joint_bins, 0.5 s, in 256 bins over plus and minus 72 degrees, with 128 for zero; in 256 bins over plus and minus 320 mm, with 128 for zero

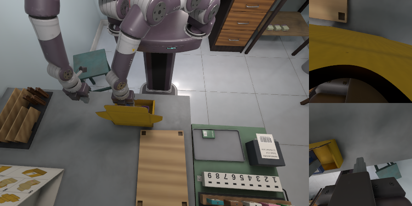R joints 24 28 32 98 -1 22 -22, 394 -338 153, 1 -1 -100, -1 -100 1, 0. L joints -45 53 16 77 -3 32 48, 398 -140 111, 3 1 -100, 0 -100 -1, 48. Torso joints 781. Base. Camera 713 34 799, -45 -4 -89, -7 100 -1

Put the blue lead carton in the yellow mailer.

128 128 128 128 128 128 128 0 126 133 126 122 129 132 130 107 128 128 128 128
